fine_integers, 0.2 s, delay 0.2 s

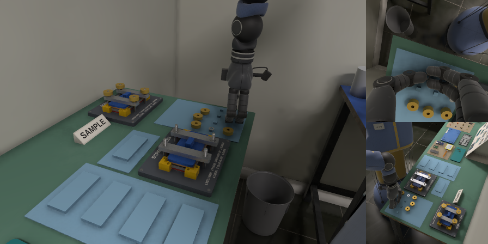R 586 -114 812, 0 -1 -100, -81 58 0, 0, tips 0 -12 158, 15 8 160, -15 10 160. Camera 114 341 1157, 75 -44 -50, -49 -87 4
58639,-11354,81225,14332,-27903,91,0,0,-1179,15818,1517,790,15968,-1517,1022,15959

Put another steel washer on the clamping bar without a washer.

58650,-11350,81223,14337,-27905,89,1588,0,-1979,15818,1517,1890,15968,-1517,1822,15959
